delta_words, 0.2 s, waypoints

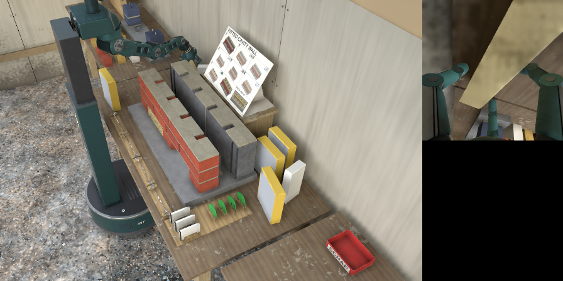R -141 1432 2254, -6 98 20, -95 1 -31, 100, tips 0 -59 153, 50 29 152, -50 29 153. Base. Camera 2245, 0 68 73, 100 0 0

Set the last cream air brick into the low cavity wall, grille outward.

R right 0 close 26t500516500i488493500m512493500 B500500500
